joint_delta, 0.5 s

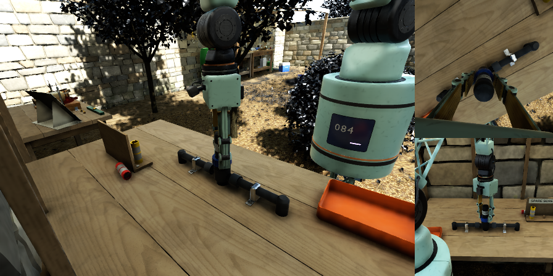R joints 26 42 133 0 5 -168, 530 -244 100, 0 0 -100, -61 -79 0, 59. Torso joints 241. Camera 944 116 411, -64 -65 -42, -69 72 -5

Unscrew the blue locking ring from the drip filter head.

R500498500500502506512
